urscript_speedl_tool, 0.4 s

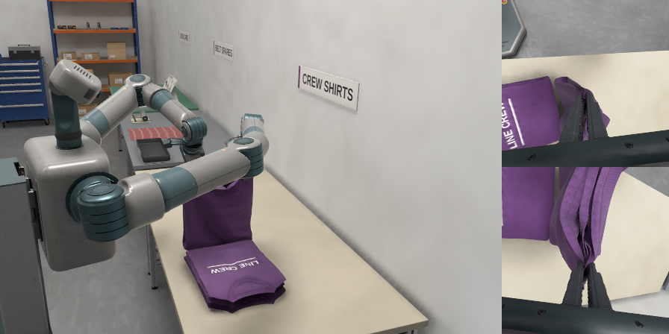R -15 628 1701, -10 90 43, -35 -43 83, 9. L -226 627 1612, -17 90 40, -35 -43 83, 8. Base. Camera 1750, 0 33 94, 100 -1 0

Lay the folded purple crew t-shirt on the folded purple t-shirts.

speedl(in_tool([0.001, -0.065, 0.000, -0.03, 0.00, 0.03]), a=5) # right
rq_move(245) # right
speedl(in_tool([0.000, -0.062, 0.001, -0.02, 0.00, 0.00]), a=5) # left
rq_move(242) # left
set_base([0.000, 0.000, 0.000])
